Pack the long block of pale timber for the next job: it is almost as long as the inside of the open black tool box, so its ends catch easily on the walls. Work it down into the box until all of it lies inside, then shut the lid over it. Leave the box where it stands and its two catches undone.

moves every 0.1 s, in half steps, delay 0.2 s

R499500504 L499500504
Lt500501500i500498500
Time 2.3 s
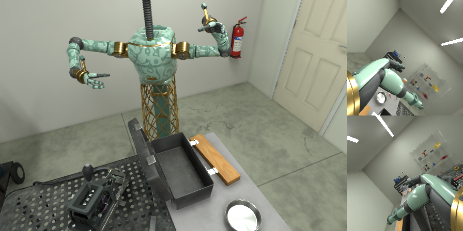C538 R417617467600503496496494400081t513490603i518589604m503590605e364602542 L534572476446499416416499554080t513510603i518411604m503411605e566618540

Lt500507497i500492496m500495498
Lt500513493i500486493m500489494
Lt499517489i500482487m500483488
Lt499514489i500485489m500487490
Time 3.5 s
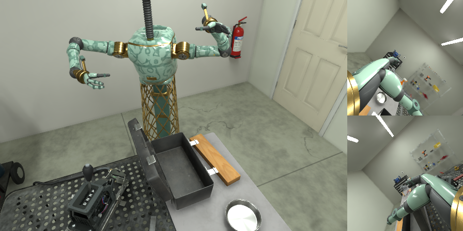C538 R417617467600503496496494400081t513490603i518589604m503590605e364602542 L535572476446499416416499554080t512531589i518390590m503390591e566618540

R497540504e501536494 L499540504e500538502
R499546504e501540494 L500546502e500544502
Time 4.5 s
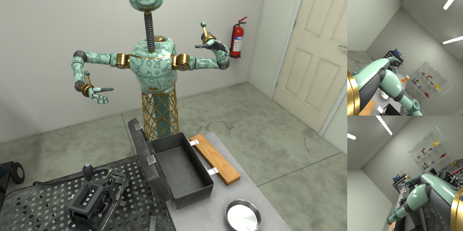C538 R417637467600503496496494400081t513490603i518589604m503590605e364621542 L534592476446499416416499554080t512531589i518390590m503390591e566638540

R499540504e501538496 L497538504e500538500
R497536504e503534496 L499536504e500534500
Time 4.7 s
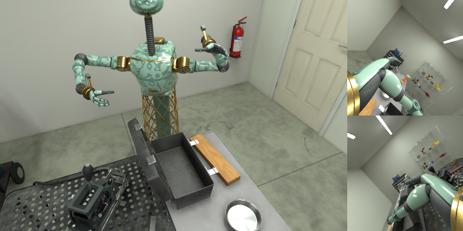C538 R417641467600503496496494400081t513490603i518589604m503590605e364625542 L535596476446499416416499554080t512531589i518390590m503390591e566642540

R497538504e503538496 L500538502e500538498
R500542502e501542496 L500542502e500542498
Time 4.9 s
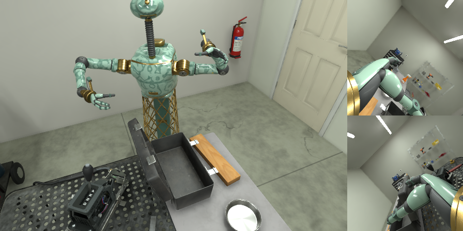C538 R417646467600503496496494400081t513490603i518589604m503590605e364630542 L534601476446499416416499554080t512531589i518390590m503390591e566647540

R500538502e501540496 L499538504e500538500
R500536502e503536496 L499536504e500536500
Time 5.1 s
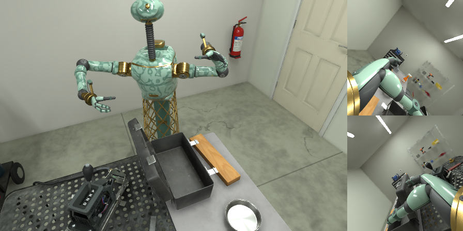C538 R417650467600503496496494400081t513490603i518589604m503590605e364634542 L534605476446499416416499554080t512531589i518390590m503390591e566651540

R499540504e503540496 L500540502e500540498
R499542504e501542496 L500542502e500542498
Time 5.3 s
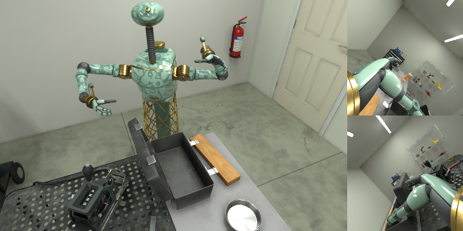C538 R417655467600503496496494400081t513490603i518589604m503590605e364639542 L534610476446499416416499554080t512531589i518390590m503390591e566656540

R500538502e501538496 L499536504e500536498
R500534502e503536496 L499534504e500534500
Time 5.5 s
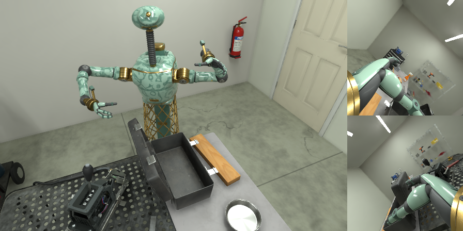C538 R417659467600503496496494400081t513490603i518589604m503590605e364643542 L534614476446499416416499554080t512531589i518390590m503390591e566660540

R499532504e502536498 L498532502e501532496
R499524504e502532500 L498526502e499526494
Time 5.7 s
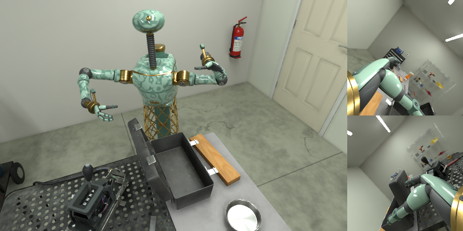C538 R417664467600503496496494400081t513490603i518589604m503590605e364647542 L535618476446499416416499554080t512531589i518390590m503390591e566665540

R500514502e502520498 L499514504e501516496
hold
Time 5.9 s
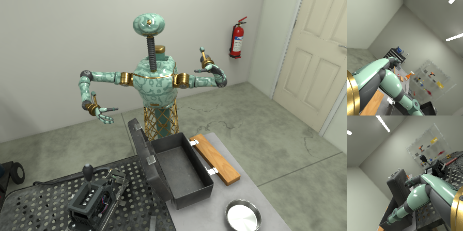C538 R417666467600503496496494400081t513490603i518589604m503590605e364652542 L535621476446499416416499554080t512531589i518390590m503390591e566668540

hold
L500502502
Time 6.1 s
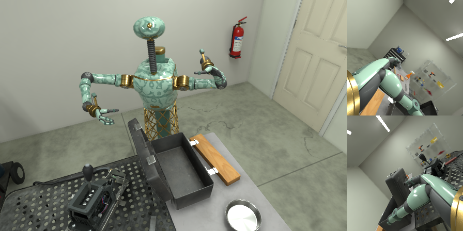C538 R417669467600503496496494400081t513490603i518589604m503590605e364654542 L534624476446499416416499554080t512531589i518390590m503390591e566670539

hold
hold
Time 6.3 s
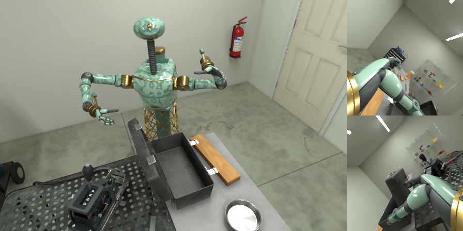C538 R417669467600503496496494400081t513490603i518589604m503590605e364654542 L534624476446499416416499554080t512531589i518390590m503390591e566670539

L500504500499498504500t500496504i500506505m500506505
L501506496501494510500t500490508m500510508
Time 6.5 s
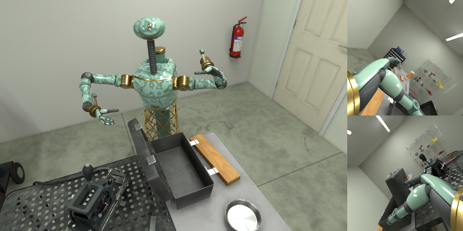C538 R417669467600503496496494400081t513490603i518589604m503590605e364654542 L534624476446499416416499554080t512531589i518390590m503390591e566670540

L503510490503490521500i500506505m500505504
L506516487506486531500t500497503i500506505m500505504
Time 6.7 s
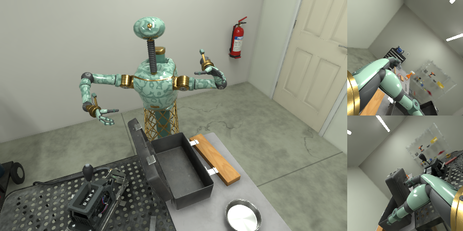C538 R417669467600503496496494400081t513490603i518589604m503590605e364654542 L535624475447499415415498553080t513531590i518391591m503391592e566670540

L506520483505480539500t500501499i500505503m500503502
L507524479506478543500i500504502
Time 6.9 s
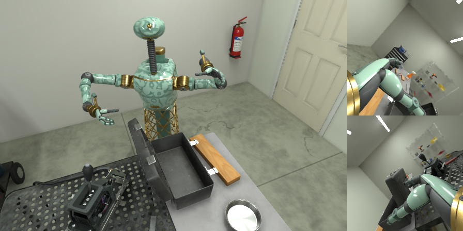C538 R417669467600503496496494400081t513490603i518589604m503590605e364654542 L535625474450496413414491550080t513524596i518395594m503397597e565670539

L505526478506476545500t500499500
L505528478506476545500t500497502
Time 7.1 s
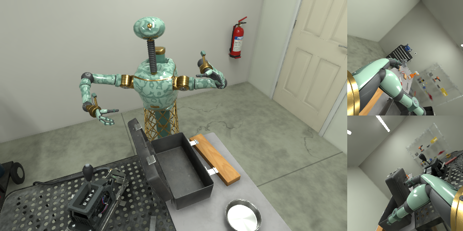C538 R417669467600503496496494400081t513490603i518589604m503590605e364654542 L536627472458491410413477543080t513523596i518399597m503398598e565668538

L505530480504476547500t500498501i500502501m500502501
L504530482504474547500t500489505i500509504m500506502
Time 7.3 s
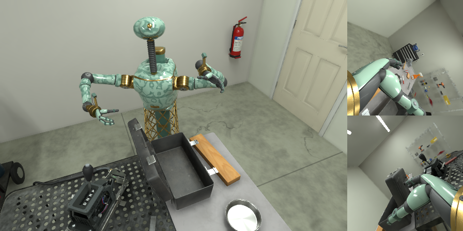C538 R417669467600503496496494400081t513490603i518589604m503590605e364654542 L537630469468487406415461535080t513524595i518400598m503400599e565665536

L502532482504474547500t500498501i500501500m500501500
L500534482504476547500t500501500i500497499m500498499
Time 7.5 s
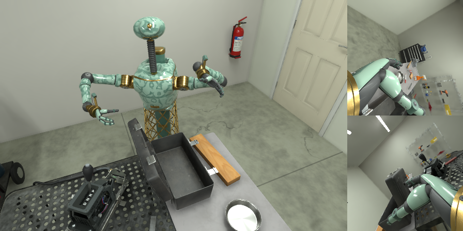C538 R417669467600503496496494400081t513490603i518589604m503590605e364654542 L538633466479484404420446526080t513522597i518401598m503400599e564663533

L500534484504476545500
L502534484504474545500
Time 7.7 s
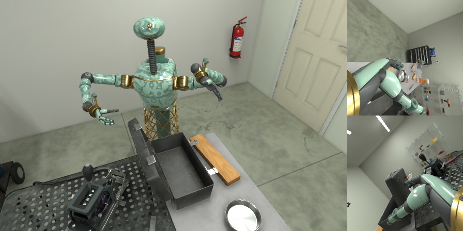C538 R417669467600503496496494400081t513490603i518589604m503590605e364654542 L539637464492483402429432518080t513517599i518406600m503403600e562660530

L502536484502474547500
L500536486502474547500
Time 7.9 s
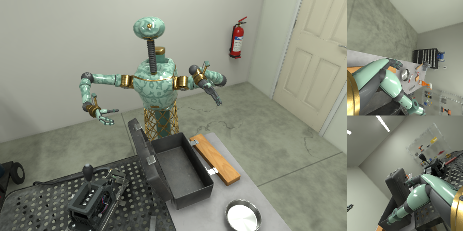C538 R417669467600503496496494400081t513490603i518589604m503590605e364654542 L539640462501483401438423512080t513519598i518402599m503401599e561658528

L500538486502474547500
L500538486502474545500
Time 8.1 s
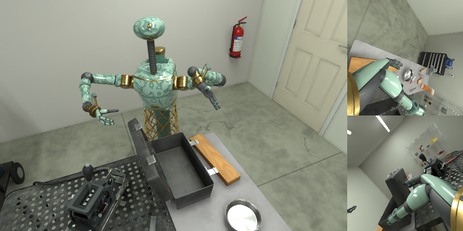C538 R417669467600503496496494400081t513490603i518589604m503590605e364654542 L540645460517486402455411505080t513521598i518400598m503400599e560656525

L498538486502474545500
L498538488502474547500
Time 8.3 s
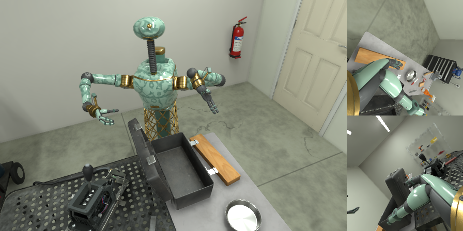C538 R417669467600503496496494400081t513490603i518589604m503590605e364654542 L540649458529491405471404500080t513521598i518400598m503400599e558655523

L500538488502474547500
L500538486502474545500
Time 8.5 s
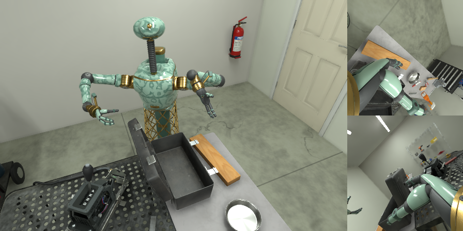C538 R417669467600503496496494400081t513490603i518589604m503590605e364654542 L541654456539498408488401497080t513521598i518400598m503400599e557655521

L500538486502474545500
L500538488500474544500
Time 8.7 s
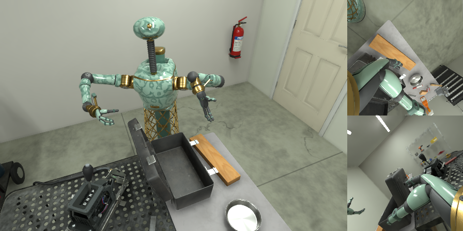C538 R417669467600503496496494400081t513490603i518589604m503590605e364654543 L541658454548507413507400496080t513521598i518400598m503400599e556655520

L502538488500474544500
L502540488502476547500
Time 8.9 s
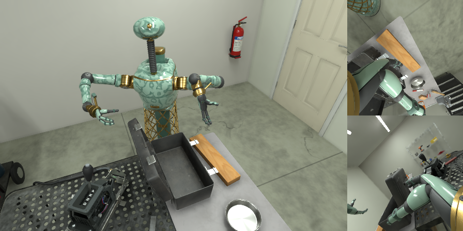C538 R417669467600503496496494400081t513490603i518589604m503590605e364654543 L541663453555517418524403497080t513521598i518400598m503400599e556655518

L502540488502476547500
L502538486502474545500
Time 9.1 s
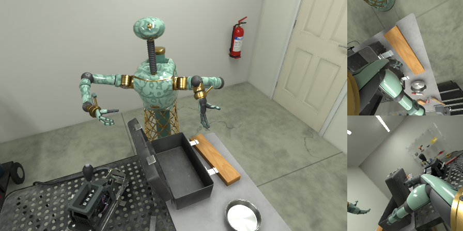C538 R417669467600503496496494400081t513490603i518589604m503590605e364654543 L541668451560526424541409500080t513521598i518400598m503400599e556656518

L502538486502474545500
L502538486502476545500
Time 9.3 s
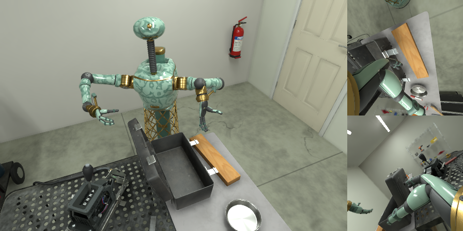C538 R417669467600503496496494400081t513490603i518589604m503590605e364654543 L541673450561538430556417504080t513521598i518400598m503400599e556658518

L502538488502476545500
L504540488502474547500
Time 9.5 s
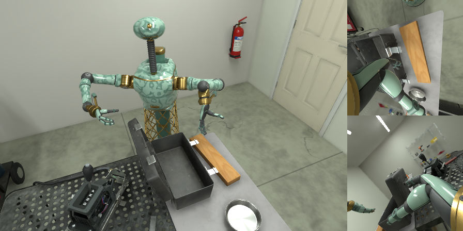C538 R417669467600503496496494400081t513490603i518589604m503590605e364654543 L542677448560549437569428510080t513521598i518400598m503400599e556659517

R499500504 L504540488500474546500
L504540486500476544500
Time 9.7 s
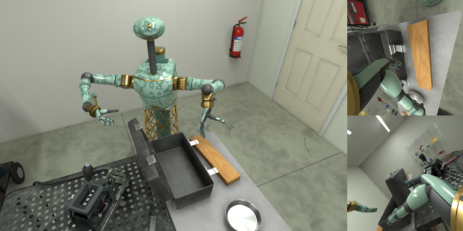C538 R417669467600503496496494400081t513490603i518589604m503590605e364654543 L542682446556560443579441516080t513521598i518400598m503400599e557660518

L506540489502476545500
L504538488502476545500
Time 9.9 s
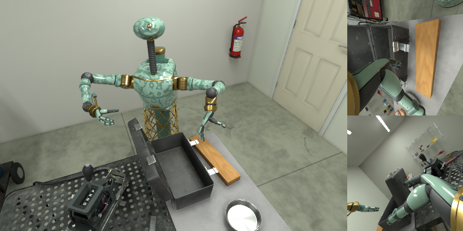C538 R417669467600503496496494400081t513490603i518589604m503590605e364654543 L542687445550570449586456525080t513521598i518400598m503400599e558662519

L503534490501478540500
L503530492500482532500
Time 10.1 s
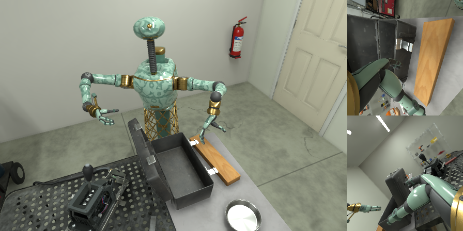C538 R417669467600503496496494400081t513490603i518589604m503590605e364654543 L542692443542578454590471533080t513521598i518400598m503400599e558664519

L503520496499488522500
L500512498500494514500
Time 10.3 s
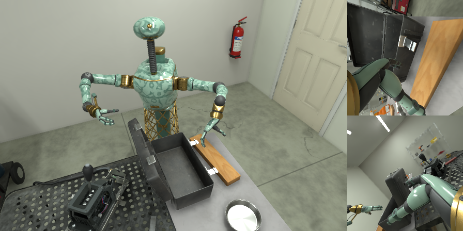C538 R417669467600503496496494400081t513490603i518589604m503590605e364654543 L542696442532585458590486541080t513521598i518400598m503400599e559666520

L498506502501498506500
hold
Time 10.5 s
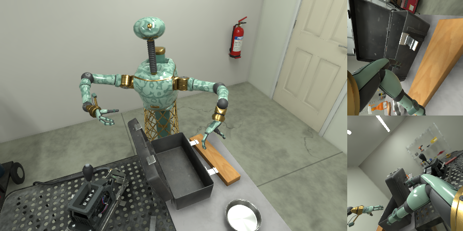C538 R417669467600503496496494400081t513490603i518589604m503590605e364654543 L543699441527587459589494545080t513521598i518400598m503400599e560667521

hold
hold
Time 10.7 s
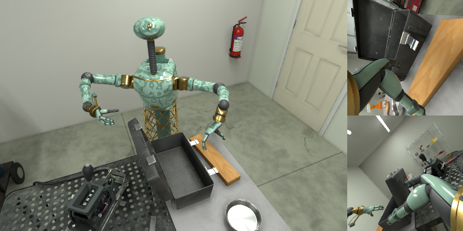C538 R417669467600503496496494400081t513490603i518589604m503590605e364654543 L543699441524588460589497546080t513521598i518400598m503400599e560667521

hold
hold
L497498504
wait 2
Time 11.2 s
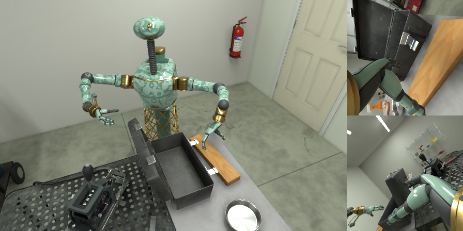C538 R417669467600503496496494400081t513490603i518589604m503590605e364654543 L543699441524588460589496546080t513521598i518400598m503400599e560667521

hold
L499506504
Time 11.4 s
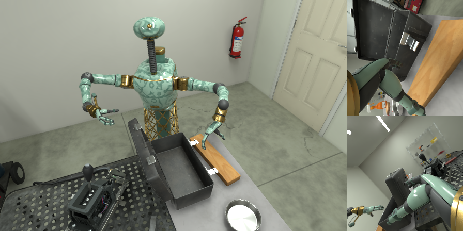C538 R417669467600503496496494400081t513490603i518589604m503590605e364654543 L542699441524588460589496546080t513521598i518400598m503400599e560667521

L499516506
L499532508
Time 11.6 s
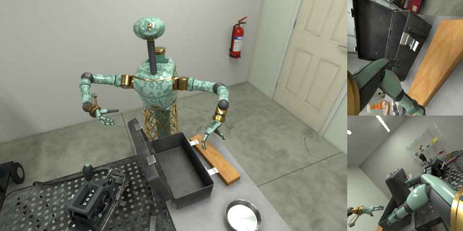C538 R417669467600503496496494400081t513490603i518589604m503590605e364654543 L542699441524588460589496546080t513521598i518400598m503400599e560667521

L499546508500498500500
L499554508
